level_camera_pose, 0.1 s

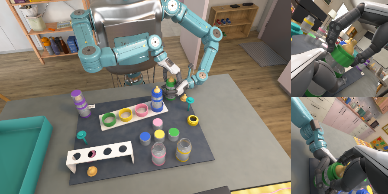R 105 610 687, 0 100 0, 80 0 -60, 43, tips 11 17 124, 22 75 125, 4 75 125. L 61 665 694, -97 15 21, 21 -1 98, 4, tips 16 -33 120, 21 -57 121, 4 -48 122. Base. Camera 734, -3 72 69, 100 5 0
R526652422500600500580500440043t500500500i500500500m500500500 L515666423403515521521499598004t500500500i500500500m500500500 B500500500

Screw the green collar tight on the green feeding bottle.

R526652421500600500564500423027t509539487i498474492m500485495 L515666424403515520520500598000t504471488i499512497m500507496
